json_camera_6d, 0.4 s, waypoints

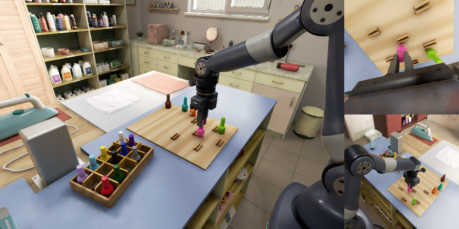R 117 31 751, -2 86 50, 69 -35 63, 15. Base. Camera 492, 2 -86 -51
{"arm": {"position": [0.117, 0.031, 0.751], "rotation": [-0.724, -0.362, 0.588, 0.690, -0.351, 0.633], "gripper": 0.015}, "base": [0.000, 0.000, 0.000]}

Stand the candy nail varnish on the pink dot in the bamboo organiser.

{"arm": {"position": [0.082, -0.016, 0.701], "rotation": [-0.724, -0.362, 0.587, 0.690, -0.351, 0.633], "gripper": 0.000}, "base": [0.000, 0.000, 0.000]}
